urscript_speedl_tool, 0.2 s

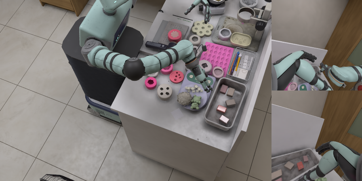R 207 1345 739, 50 87 -4, 10 -11 -99, 69, tips 12 -2 105, 18 80 105, 3 80 105. L 160 1151 978, -49 37 -79, -85 -2 52, 81, tips 13 10 103, 18 -89 104, 3 -89 105. Camera 1547, -9 88 47, 99 10 0

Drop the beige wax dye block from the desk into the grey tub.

halt
